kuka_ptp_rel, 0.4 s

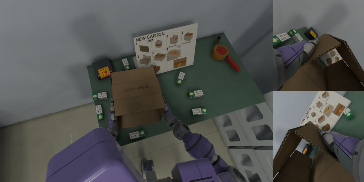R joints 4 48 -16 125 1 -15 135, 439 -145 151, 45 88 -12, 85 -47 -25, 29, tips 56 104 74, 27 144 97, 5 153 102, -17 144 99. L joints 6 10 -21 126 4 -32 96, 436 2 150, 47 -87 -13, -84 -49 24, 31, tips 55 -104 74, 27 -145 95, 4 -155 101, -18 -147 95. Torso joints 464. Base. Camera 222 -23 987, 35 -6 -94, -17 -99 0

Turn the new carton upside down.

R: PTP_REL {A1 21.99, A2 21.29, A3 -10.07, A4 6.68, A5 34.70, A6 -15.97, A7 2.29}
R: GRIP(31.1)
R: SET_thumb({thumb_x 2.6, thumb_y -0.5, thumb_z 1.1})
R: SET_index({index_x -0.7, index_y -0.4, index_z 1.3})
R: SET_ring({ring_x 0.0, ring_y 1.4, ring_z -1.4})
L: PTP_REL {A1 17.56, A2 -0.15, A3 -4.76, A4 8.73, A5 2.79, A6 -40.49, A7 16.33}
L: GRIP(30.0)
L: SET_ring({ring_x 0.2, ring_y 0.7, ring_z 1.1})
